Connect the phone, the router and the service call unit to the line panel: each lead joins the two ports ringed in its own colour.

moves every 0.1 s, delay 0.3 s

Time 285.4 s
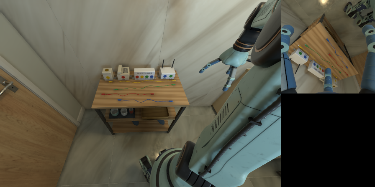C551 R601586350500600501410501456142t500418647i571541647m429541647e551508280

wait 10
B502502496
B507507484
B515513468
B522518454
B527522443
B531525435
B533527431
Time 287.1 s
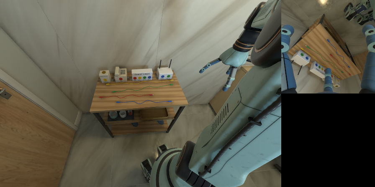C551 R601586351500600501410500456142t500418647i571541647m429541647e551508281

B533527431
B531525435
B527521443
B521517455
B514512468
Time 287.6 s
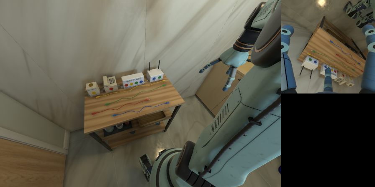C551 R601586350500600501410501456142t500418647i571541647m429541647e554508280

B507506484
hold
hold
hold
hold
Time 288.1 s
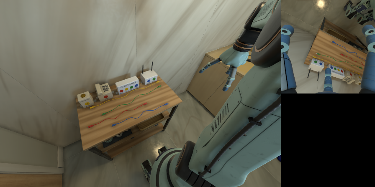C551 R601586350500600501410501456142t500418647i571541647m429541647e551508280

R498500501t500501500i499500500m501500500
R496501504500502500500t500512500i490494500m510494500
R493502509500505500500
R485503519500510500500t500511499i491495499m509495499
R478505527500514500500t500507499i491495499m509495499
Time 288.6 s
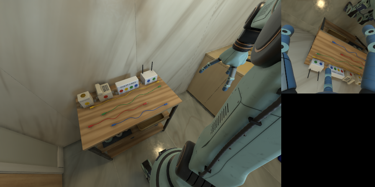C551 R600586351500600501410501457142t500421647i568539647m432539647e551508281

R474506532500517500500t500506500i490495500m510495500
R472506534500519500500t500505500i490494500m510494500
R471506534500519500500t500506500i489494500m511494500
R470506534501518500500t500507500i490494500m510494500
R471506534501518500500t500508500i490494500m510494500
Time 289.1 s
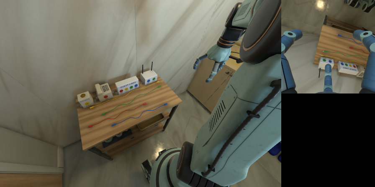C551 R587589367501600500401501487105t500437647i551529647m449529647e552510288

R472506534500519501500t500508500i490494496m510494496
R472506534500519501500t500508500i490494493m510494493
R472506534501518500500t500509500i489494488m511494488
R471506534501518500500t500510499i489494489m511494489
R471506534501519500500t500512494i490494493m510494493
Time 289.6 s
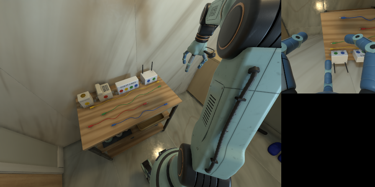C551 R571592386501600500402501522072t500448646i534520642m466520642e551516301

R471506535501519500500t500512490i491494497m509494497
R471506535500519501500t500512488i495497499m505497499
R471507534500519501500t500511492i496498500m504498500
R473507533501517500500t500509495i498499500m502499500
R476505529501515500500t500507498
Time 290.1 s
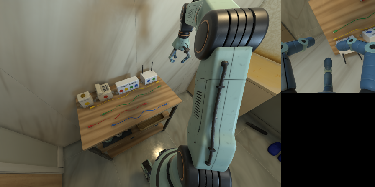C551 R557595403501600499414501552041t500465637i522512633m478512633e548527318

R481504523501513500500t500505500
R487503516501509500500t500496502i496497498m504497498
R492502509500505500500t500502500i500499500m500499500
R497501504i501500500m499500500
Ri502501501m498501501
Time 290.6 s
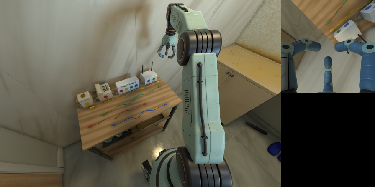C551 R545598417501600500431501572031t500475633i519511632m481511632e544541331

hold
hold
R500501500
R500505500e501506499
R500510500e501513500
R501514499e501521500
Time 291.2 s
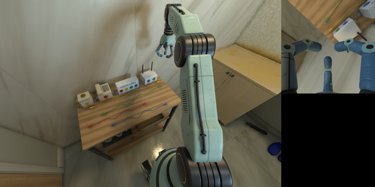C551 R544598418501600500432501574030t500477633i520511633m480511633e544543332

R501517499e501526500
R500521500e501529500
R500524500e501527500
R500524501e501524500
R499522501e501523500
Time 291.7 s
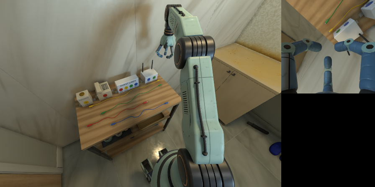C551 R544599418501600500432501574030t500477633i520511633m480511633e545547332

R499519500e500522500
R500519500e500522500
R500518500e501522501
R500520501e500521500
R500520500e500520500
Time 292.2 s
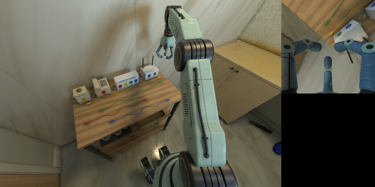C551 R544600418501600500432501574030t500477633i520511633m480511633e545549332

R500520500e500520500
R500522500e500520500
R500521501e500520500
R500521501e499519500
R500520500e499518500
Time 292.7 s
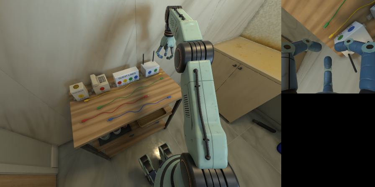C551 R545600417501600500432501574030t500477633i520511633m480511633e545548331

R500520500e499518500
R500521501e499519500
R500522501e499518500
R499521500e498517500
R499520500e498516499
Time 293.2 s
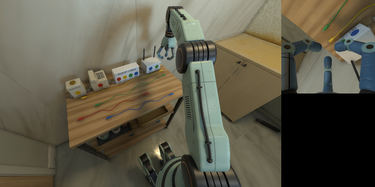C551 R546600415501600500432501574030t500477633i520511633m480511633e546548329

R500519500e498516500
R500518500e498515499
R500518500e498515499
R500518499e498514499
R500517499e498513499
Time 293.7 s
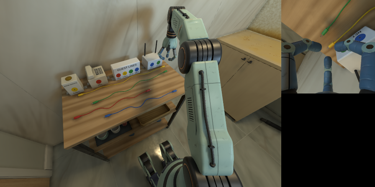C551 R548599411501600500432501574030t500477633i520511633m480511633e546545325

R501515499e499513499
R501511500e499512499
R500507500e499508498
R500503499
hold
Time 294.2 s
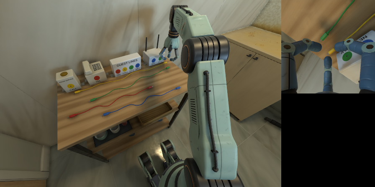C551 R549597408501600500432501574030t500477633i520511633m480511633e547540321

hold
hold
R500506500500501501500
R500511500500502501500
R501520499501503500500
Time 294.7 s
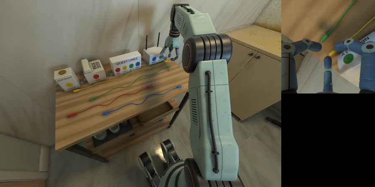C551 R550596407501600500432501574030t500477633i520511633m480511633e547540321

R500528498501503500500
R500530498
R500528499500501500500
R500520500
R500512500
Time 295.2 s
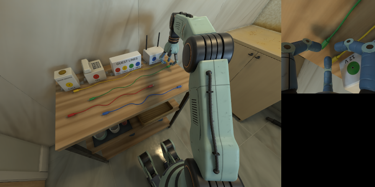C551 R550609407500600500435500576030t500477633i520511633m480511633e547539320

R500505500
R500504500
hold
Ri500501501m500501501
Rt500504501i496498501m504498501
hold
Rt500504500i496498500m504498500
Rt500504500i496498500m504498500
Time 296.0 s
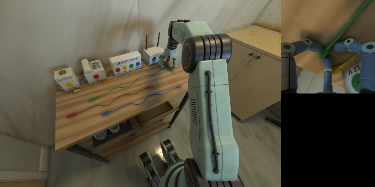C551 R550613407500600501436499577030t500477632i520511632m480511632e547539321

Ri496498500m504498500
Rt500503501
Rt500498501i496498501m499500501
hold
Ri496498500
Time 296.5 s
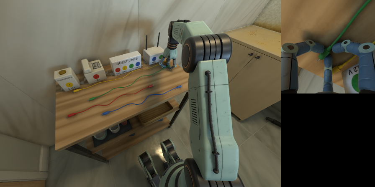C551 R550613407500600501436499577017t500483632i514508632m486508632e547539321

Rt500500501i500499500m501500500
Rt500504498i496497497m505498497
Rt500508496i492495494m510495494
R500502500t500510494i488493491m512493491
R500496500m510493492
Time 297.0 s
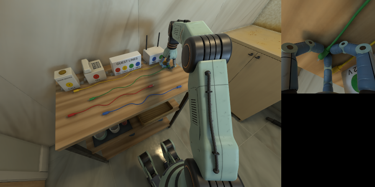C551 R550613407500600501436499577015t500482632i511507632m486508632e547539321

R500488500500499500500m508494494
R500479500501495500500t500510496
R500474500503492500500t500507497i496495497m504496498
R500476499504488500500m504495498
R500480498505485499500t500508496i495494496
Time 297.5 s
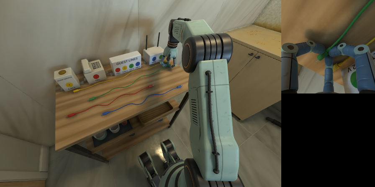C551 R550608407500600501433499574007t500484631i506506629m493507629e547538319

R500485498505484498500
R500488498506483498500
R500492498506483497500
R500494498505483497500
R499496498505483497500
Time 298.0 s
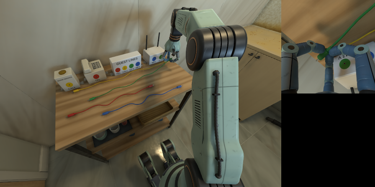C551 R550598406501599512414495550008t500484632i507506630m493507630e546531313

R500497498506483496500
R500498498506484496500
R500499498505484496500
R500501498505483495500
R499501498505483495500
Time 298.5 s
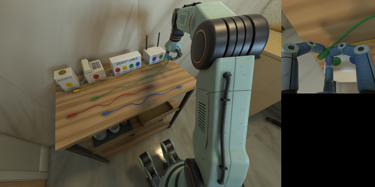C551 R550596405502597523402498520008t500484632i507506630m493507630e545525306

R499501498505484495500
R499502499505484494500
R499502499506484494500
R499503499505484494500
R499503499505484493500
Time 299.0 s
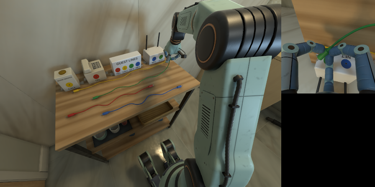C551 R549597405504595532401507491008t500484632i507506630m493507630e544520300

R499505500505484493500
R498506500505485492500
R498508501505485492500
R498510503505485492500
R497513504505487493500
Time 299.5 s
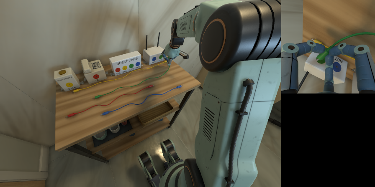C551 R549599405505590542409522464008t500484632i507506630m493507630e543518295

R496517505504489494500
R496518506502492495500
R497515506501496497500
R497511505501498499500
hold
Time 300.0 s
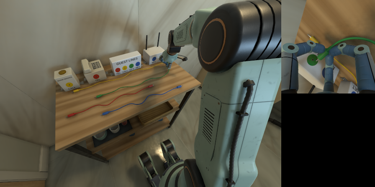C551 R547607408506586550423536447008t500484632i507506630m493507630e542519296

R500502501
hold
hold
R498497509
R496495518500499499500
R494497519
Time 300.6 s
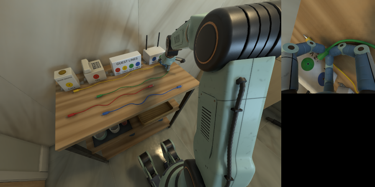C551 R546610409506586551425537446008t500484632i507506630m493507630e542520298

R493499515
R495500510
R496499507
hold
R498498502t500509495i493494495m505494496
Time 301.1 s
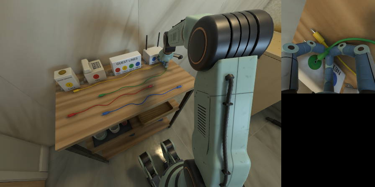C551 R544608417506586551425538445008t500484632i507506630m493507630e542524304

R498497501503499502500t500510495i492493494m506493495
R498495500506498503500t500511494i491492493m507492494
R498494500508498504500t500511493i490492491m507492492
R497493500509497505500t500512493i489491491m508491492
R497493501510496505500
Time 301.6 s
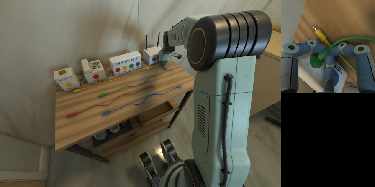C551 R543607418502583556425538445007t500485633i507507631m494507631e542523303

R497493502511496505500
R498495503509497504500
R499497503506498502500
hold
hold
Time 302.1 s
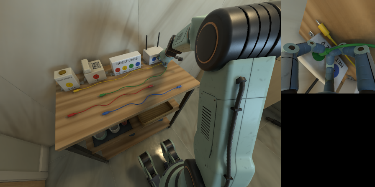C551 R542604418492573568425541447007t500484633i507506631m495508630e543520298

hold
hold
R498499504t500514491i488490490m509490491
R497499507t500515490i487490489m510489490
R496499508i486490488
R495499510
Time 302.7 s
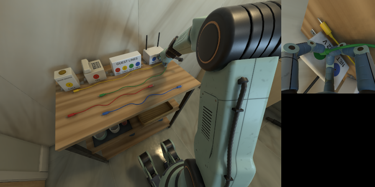C551 R541604419491572569426541448007t500484633i507506631m495508630e543520298

R495499510501500500500
R496501508
hold
R497500506
R498500503
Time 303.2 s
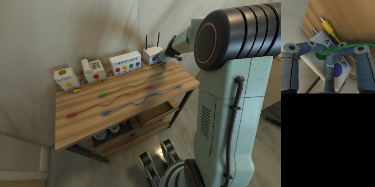C551 R540604421492572569425541448007t500485633i508506630m496508630e543521300

R500500501
R500500499
R501500498
hold
Rt500514491i488491490m508490491
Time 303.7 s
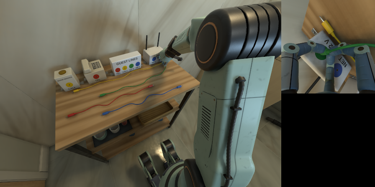C551 R541604420492571569425542448007t500485633i507506630m496508630e543520299

R500500499t500512492i489492491m507491492
Rt500513491i488491490m508490491
Rt500514491m509491491
R500499499t500509494i493494494m504494495
Rt500500497i505501499m494500499
Rt500493499i513505502m487505502
R501498499t500492499i513505502m485505502
R501498498t500492501i513505503m487503503
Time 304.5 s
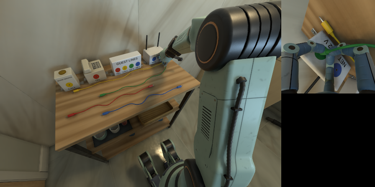C551 R541604419492572569426542448009t500483633i508507630m493508630e543520299

R501498498t500497500i509504501m490502502
R499494497499501501500m491501502
R496490495498503502500t500501500
R489486488497506505500i499500500m493500502
R482484481494509508500i497499500
